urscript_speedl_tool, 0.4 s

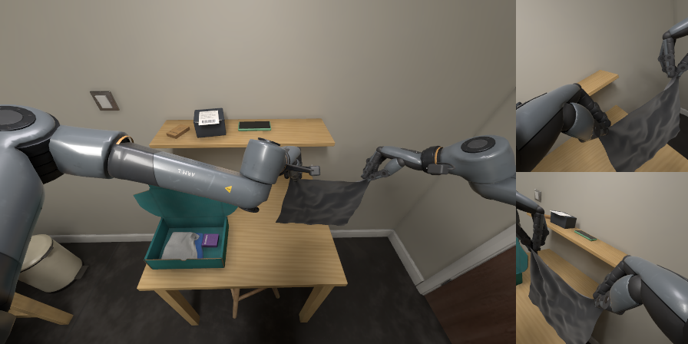R 316 380 407, -37 92 11, -28 -22 93, 0, tips 16 40 124, 24 49 124, 6 52 127, -13 48 121. L 110 378 404, 32 94 14, -22 21 -95, 0, tips 13 -41 124, 24 -49 125, 6 -51 125, -13 -47 121. Base. Head 0 42. Camera 1531, 0 67 74, 100 0 0

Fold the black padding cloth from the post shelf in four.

speedl(in_tool([-0.001, 0.000, 0.001, 0.00, 0.00, 0.00]), a=5) # right
rq_move(255) # right
set_thumb([0.000, 0.000, 0.000]) # right
set_index([0.000, 0.000, 0.000]) # right
set_middle([0.000, 0.000, 0.000]) # right
set_ring([0.000, 0.000, 0.000]) # right
speedl(in_tool([0.000, 0.000, 0.000, 0.00, 0.00, 0.00]), a=5) # left
rq_move(255) # left
set_thumb([0.000, 0.000, 0.000]) # left
set_index([0.000, 0.000, 0.000]) # left
set_middle([0.000, 0.000, 0.000]) # left
set_ring([0.000, 0.000, 0.000]) # left
set_base([-0.135, 0.000, 0.001])
set_head([0.00, 0.00])
